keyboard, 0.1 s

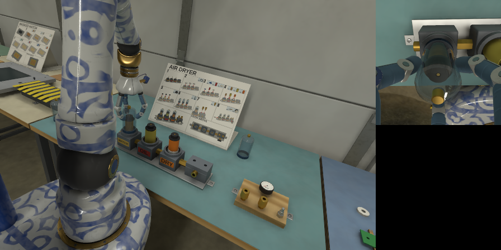R -172 367 694, -1 100 0, 51 0 -86, 44, tips 0 -30 146, 25 16 146, -26 16 146. Base. Camera 510, 6 48 87, 99 -13 0

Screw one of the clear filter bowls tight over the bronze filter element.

> e2 x15
